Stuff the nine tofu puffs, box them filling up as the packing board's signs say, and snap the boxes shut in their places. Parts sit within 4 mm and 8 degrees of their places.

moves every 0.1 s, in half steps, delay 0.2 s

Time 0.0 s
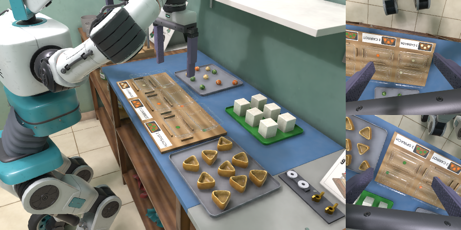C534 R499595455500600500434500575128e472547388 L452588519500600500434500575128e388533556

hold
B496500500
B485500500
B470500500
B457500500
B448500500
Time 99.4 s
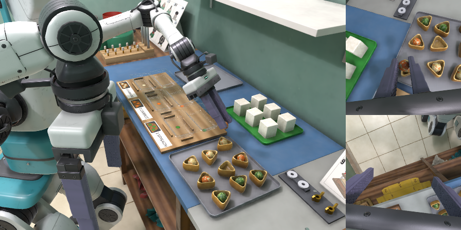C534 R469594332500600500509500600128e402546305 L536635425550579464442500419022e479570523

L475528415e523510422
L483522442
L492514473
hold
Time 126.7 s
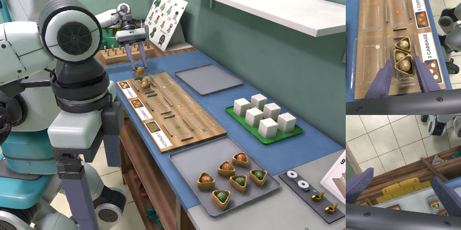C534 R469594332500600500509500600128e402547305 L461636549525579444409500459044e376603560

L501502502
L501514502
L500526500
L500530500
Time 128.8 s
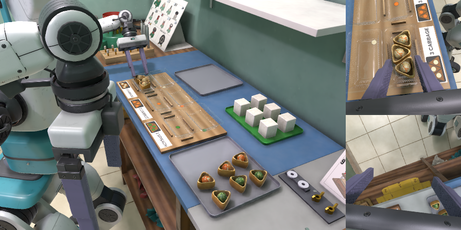C534 R469594332500600500509500600128e402547305 L462639546525580445409500459049e376603560

L558474408
L565496397499496498500
L567506393
L567506393497496500500e568478523
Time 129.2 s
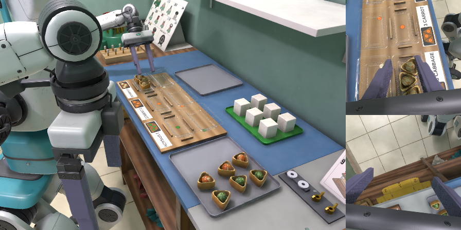C534 R469595332500600500509500600128e402546305 L473635529526580446410500457049e384600564

L569506394500496500500e580474525
L569506394499496498500e589470520
L565506392499494498500
L563504391
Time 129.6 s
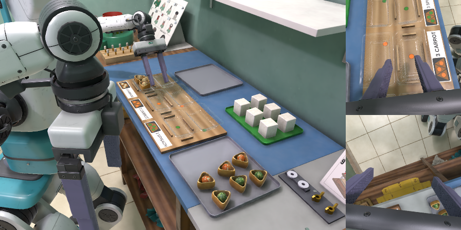C534 R469595332500600500509500600128e402547305 L488636505526580446411499455049e401594569

L557504388499496498500
L555502385499494498500
L548500382
L543498381499496498500e623458453
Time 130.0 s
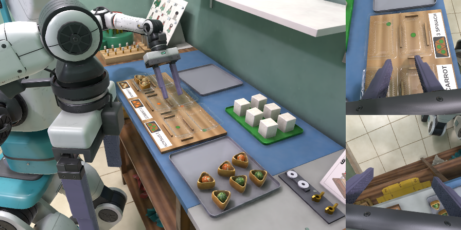C534 R469594332500600500509500600128e402546305 L502637477528580447413499451049e427584568

L536498379499494498500
L530496378500494497500
L522494375500496497500
L518492375499496498500e596466408
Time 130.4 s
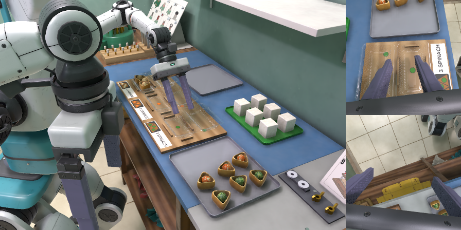C534 R469594332500600500509500600128e402546305 L509636450530580449414500449049e454576555

L515492375499496498500e588468395
L514492373499494498500e579476389
L514496373e567480383
L516502377499496498500
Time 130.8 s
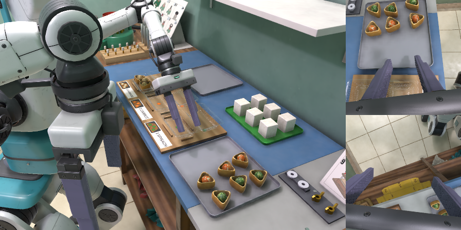C534 R469594332500600500509500600128e402546305 L511635426532580450416499446049e474569533

L523516382
L527528394499496498500
L526530419
L521526446
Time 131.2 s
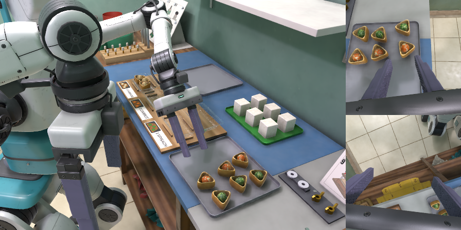C534 R469595332500600500509500600128e402546305 L515638401533580450417499444049e484570507

L513514475
L508504494
L503500500
hold
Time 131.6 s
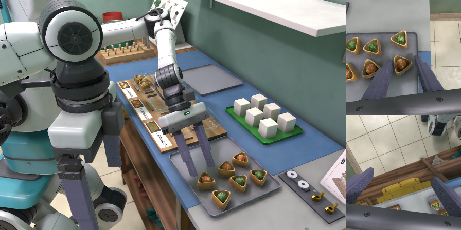C534 R469594332500600500509500600128e402547305 L518642393533580450417500444049e486573500

L502502499
L505514496
L508528494500498500500
L508532491e504514482
L508528491502498499500e502508483
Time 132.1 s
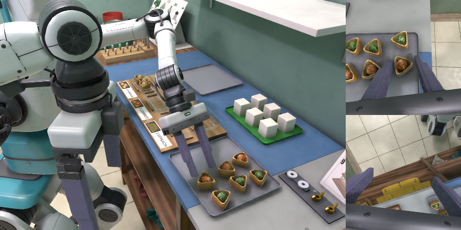C534 R469594332500600500509500600128e402547305 L518644393534580450417500444049e486575499

L506518495
L502506499
hold
hold
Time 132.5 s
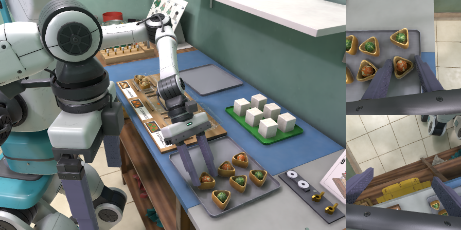C534 R469595332500600500509500600128e402547305 L520649391534580451418500443049e487576496

hold
L500500500500500500497
hold
hold
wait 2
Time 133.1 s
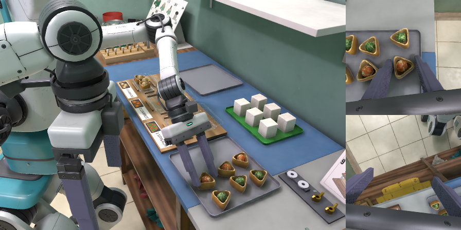C534 R469594332500600500509500600128e402547305 L520649391534580451418500443045e487576496

hold
hold
hold
L500500500500500500497
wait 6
L500474503
L499446511
L492432539
L485434569500504500500
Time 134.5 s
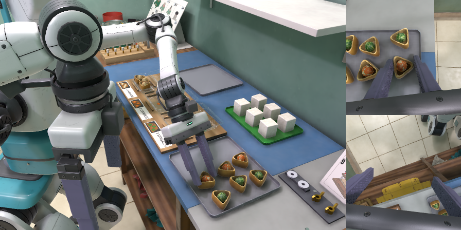C534 R469595332500600500509500600128e402547305 L520645392535580451418500443045e486573498

L480460599498506501500e472474605
L476490620498506501500
L476504630500506500500
L476504630501506502500
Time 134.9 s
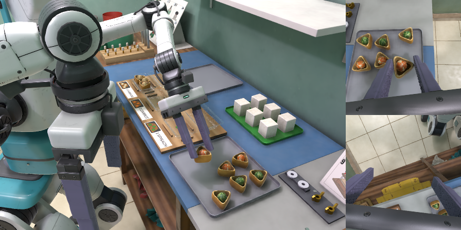C534 R469594332500600500509500600128e402547305 L516634409533580450417500445045e480568520

L473506629501508502500e425516619
L473506629501508502500
L474506631501506502500
L474506631503506500500
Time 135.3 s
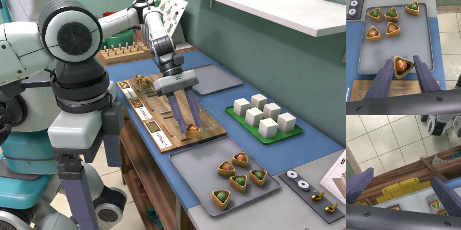C534 R469595332500600500509500600128e402547305 L510635441531579447414500449045e464572546

L466504627501508502500
L456502623501508502500
L438498616501506502500
L425498609501506502500
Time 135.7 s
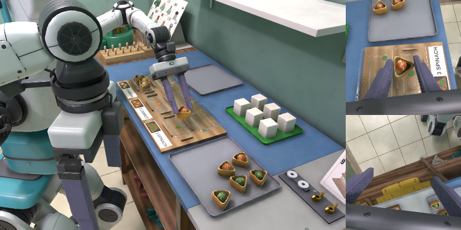C534 R469595332500600500509500600128e402547305 L503635468528579446411500454045e438581564

L428502606501508502500
L439508605e378546506
L457510586501504502500
L474512561501504502500
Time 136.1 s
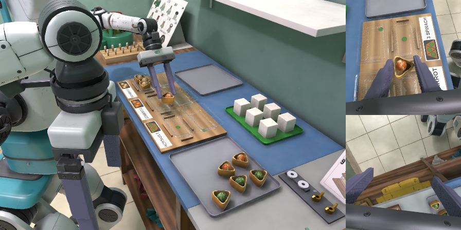C534 R469595332500600500509500600128e402547305 L489635489526579445410500457045e408591570

L488508534
hold
hold
L500502500
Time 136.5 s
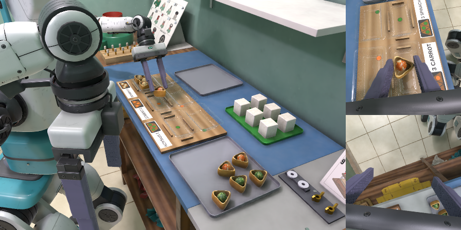C534 R469594332500600500509500600128e402547305 L484636500525580445409500459045e400594569

hold
hold
L500514500
L500528500
L498530501
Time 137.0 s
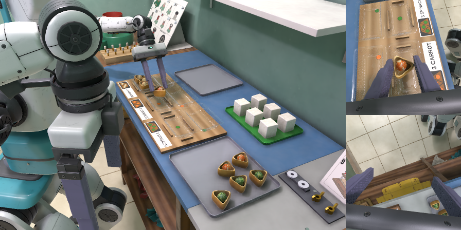C534 R469594332500600500509500600128e402547305 L484637500525580445409500459045e401594569

L498528501
L500528500
L500524500
L500514500
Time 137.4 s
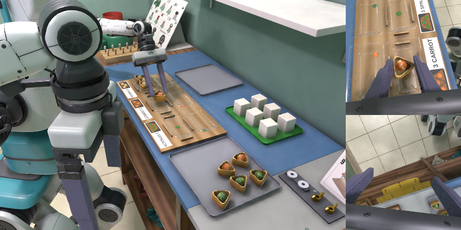C534 R469594332500600500509500600128e402547305 L484644500524580445409500459045e400593569

hold
L500500500
hold
L500500500500500500505
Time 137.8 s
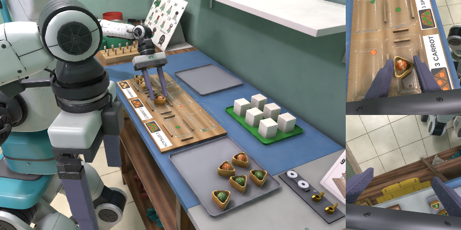C534 R469595332500600500509500600128e402547305 L484646500524580445409500459045e400593569

hold
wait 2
L500496500
L504474495
L512450486500498500500
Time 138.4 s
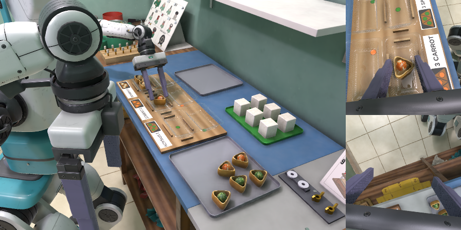C534 R469595332500600500509500600128e402547305 L484646500524580445409500459050e400593569

L539446462500490500500
L568458435500484500500
L585478414500480500500
L588496405500476500500
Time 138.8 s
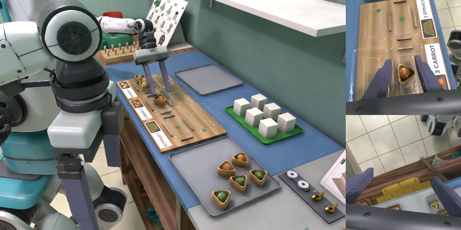C534 R469594332500600500509500600128e402547305 L493636492528580447412500453050e412589570

L585502397499474498500e636452464
L581500392499474498500
L578496392500472497500
L574498390499472498500
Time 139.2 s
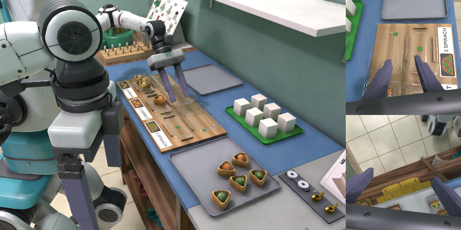C534 R469594332500600500509500600128e402546305 L509635473536580452420500440050e443579562

L574496390499472498500
L575498391499472498500e605470387
L577500390499474498500e592476376
L575504391500476497500e576486373
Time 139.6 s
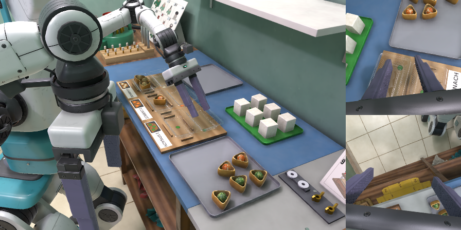C534 R469594332500600500509500600128e402546305 L527634445545580462436499423050e469571540

L575518397500476497500
L569530406500478497500
L556534429499484498500
L539528455499490498500
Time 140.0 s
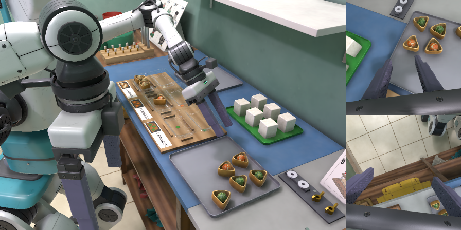C534 R469595332500600500509500600128e402546305 L543638422552580471450500413050e483571512

L520516480499494498500
L508506497
hold
hold
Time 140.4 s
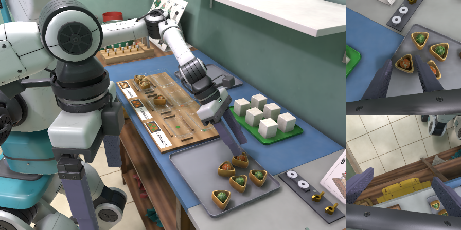C534 R469595332500600500509500600128e402547305 L548642416553580473455499411050e486574503

L501502502
hold
hold
L501502502
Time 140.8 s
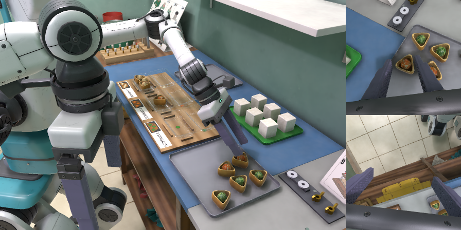C534 R469595332500600500509500600128e402547305 L548642416553580473455500411050e486574504

hold
hold
hold
L505512496
L508526494500502500500
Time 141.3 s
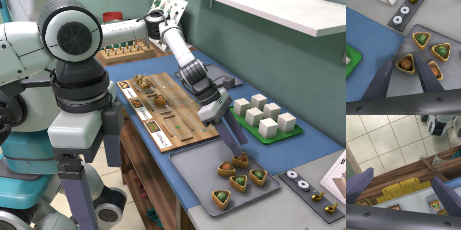C534 R469595332500600500509500600128e402547305 L548642416554580473455500411050e486574504

L510532493
L509528495
L505516496
hold
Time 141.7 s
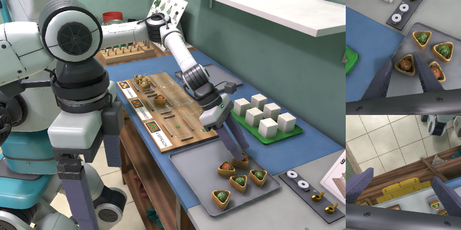C534 R469595332500600500509500600128e402547305 L550648415553580472454500411050e487578502

hold
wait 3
L500498500
hold
hold
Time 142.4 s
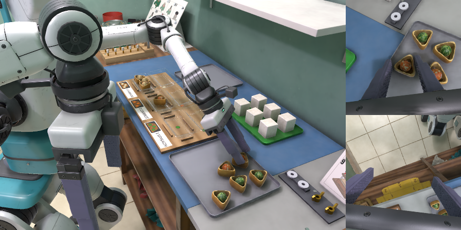C534 R469595332500600500509500600128e402547305 L551649415553580472454500411050e487578501

hold
L500500500500500500497
hold
hold
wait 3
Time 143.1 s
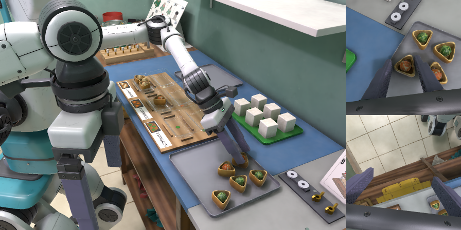C534 R469595332500600500509500600128e402547305 L551648415553580472454500411045e487578501

hold
hold
L500500500500500500497
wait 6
L497474502
L492448509500502500500e494466515
L478432530500508500500
L459434555500514500500
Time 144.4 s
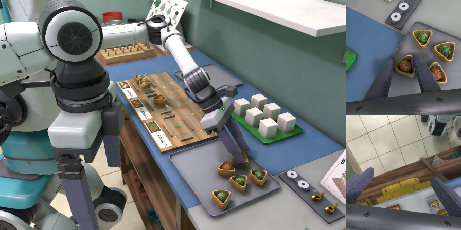C534 R469594332500600500509500600128e402546305 L550643416553580472454500411044e486575503

L443460580500518500500
L430490596500522500500
L424504604500524500500
L422506605501526502500e424510624
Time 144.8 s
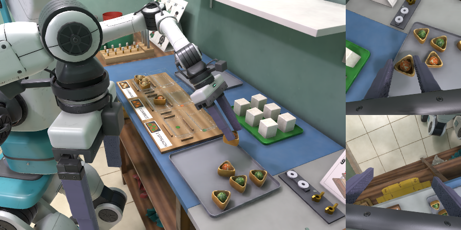C534 R469595332500600500509500600128e402547305 L540634429550580466444500417044e478570525

L421506604501528502500e411516617
L421506604501528502500e397522609
L422508605501528502500
L421506604501528502500
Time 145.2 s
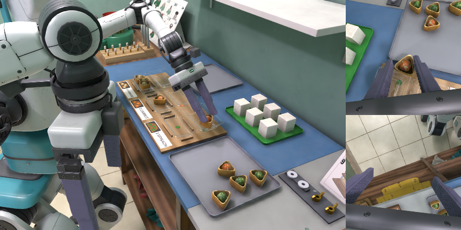C534 R469595332500600500509500600128e402547305 L523634452543579457429500429044e459574551

L417502599501528502500
L412498593501526502500
L409500585501524502500
L410504577501522502500
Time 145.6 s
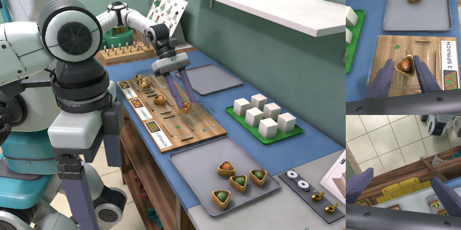C534 R469594332500600500509500600128e402547305 L505635474534579449416501445044e431583567

L429508562500518503500
L453512547500512503500
L477510525
hold
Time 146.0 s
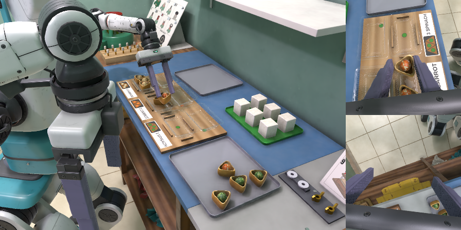C534 R469594332500600500509500600128e402547305 L488636490526579444409500458044e409590570

hold
L501500502
L501502502
L501512502
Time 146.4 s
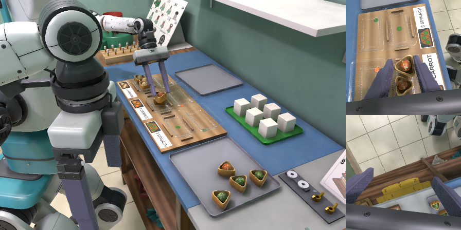C534 R469595332500600500509500600128e402547305 L487636491525579445409500459044e408590570

L502524499
L502530499
L501530502e499508498
L500526503
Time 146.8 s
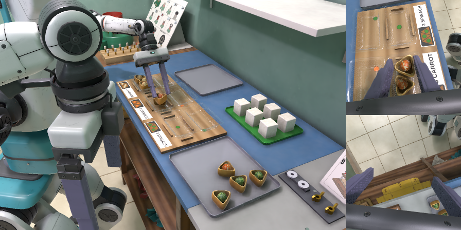C534 R469594332500600500509500600128e402547305 L487640491525580445409500459044e408590570

L500522503
L498514501500502500500
hold
L500502500500500500500
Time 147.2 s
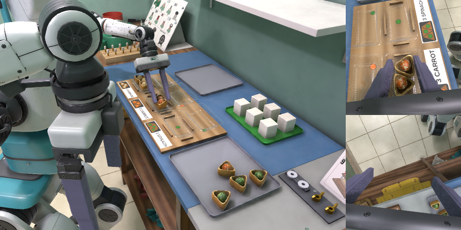C534 R469594332500600500509500600128e402547305 L487645491525579445409500459044e407591570

hold
hold
L499500498500500500505
hold
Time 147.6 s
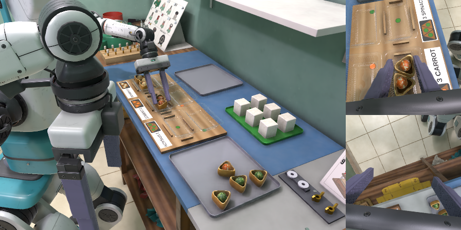C534 R469594332500600500509500600128e402547305 L487646491525579444409500459044e407591570

hold
hold
L501498502
L502482499
L505458494500498500500
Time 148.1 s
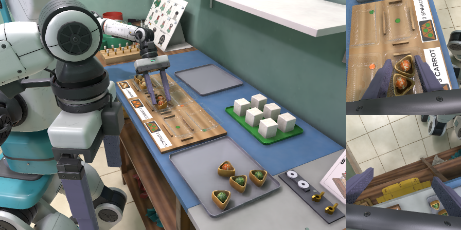C534 R469595332500600500509500600128e402547305 L487646491525579444409500459049e407591570

L530448474500490500500
L565452453500480500500
L587470433500472500500
L595492420500468500500
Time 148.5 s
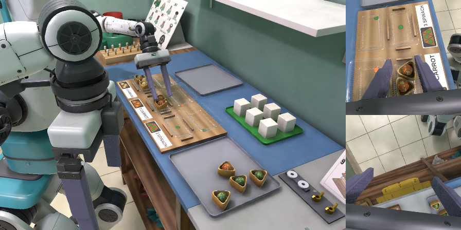C534 R469594332500600500509500600128e402547305 L494636486529580447412500452049e417588569

L586502406499464498500e636452454
L568500392499464498500
L553496386500464497500
L543498381499462498500
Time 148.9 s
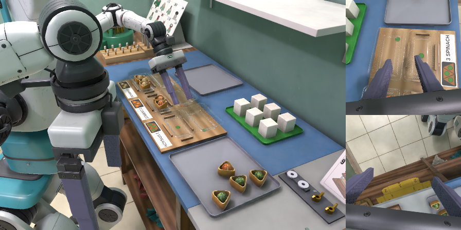C534 R469594332500600500509500600128e402546305 L511635468539580455425500434049e447577560

L540498381499462498500
L540496381499462498500e607468357
L540498381500462500500e589474346
L540502381500464500500e569488341
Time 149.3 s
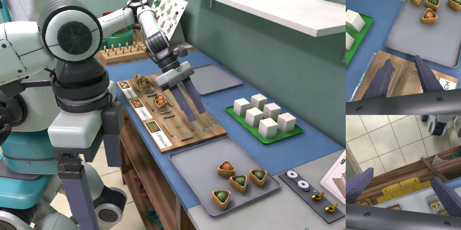C534 R469594332500600500509500600128e402546305 L520634443550580467446500416049e474570533

L543516386499468498500e550506345
L546530396500470497500e532518354
L541534418499476498500e517524384
L530530444499484498500
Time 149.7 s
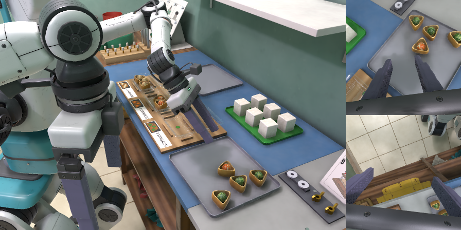C534 R469595332500600500509500600128e402546305 L531637414557580483472500404049e485570499

L518520471
L508508491500498500500
hold
hold
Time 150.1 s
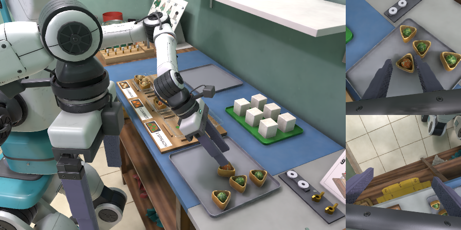C534 R469595332500600500509500600128e402547305 L535642406559580488479500402049e486573487

hold
hold
L507516500
L512530499
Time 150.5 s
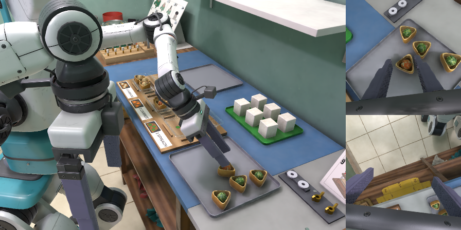C534 R469595332500600500509500600128e402547305 L535642406559580487479500402049e486573488

L513534497
L512528499502502499500
L506518498
L502506499
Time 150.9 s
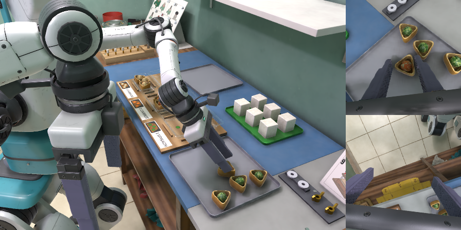C534 R469595332500600500509500600128e402547305 L538648406559580488479500402049e487577486

hold
hold
L500500500500500500497
hold
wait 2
